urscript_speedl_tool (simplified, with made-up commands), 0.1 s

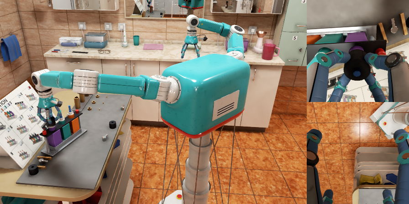R 242 549 1707, 0 100 0, -77 0 -64, 126, tips 0 -73 123, 72 0 123, 0 72 123, -72 0 123. L -492 682 1113, 0 100 -1, 24 -1 -97, 33, tips 0 23 123, 24 0 123, 0 -24 123, -22 0 123. Base. Camera 868, 0 47 88, 100 0 0

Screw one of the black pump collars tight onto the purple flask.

right: speedl(in_tool([0.000, 0.000, 0.000, 0.00, 0.00, 0.00]), a=5)
right: rq_move(0)
right: set_thumb([0.000, 0.000, 0.000])
right: set_index([0.000, 0.000, 0.000])
right: set_middle([0.000, 0.000, 0.000])
right: set_ring([0.000, 0.000, 0.000])
left: speedl(in_tool([0.003, -0.005, 0.026, 0.00, 0.00, 0.00]), a=5)
left: rq_move(219)
left: set_thumb([0.000, 0.000, 0.000])
left: set_index([0.000, 0.000, 0.000])
left: set_middle([0.000, 0.000, 0.000])
left: set_ring([0.000, 0.000, 0.000])
set_base([0.000, 0.000, 0.00])
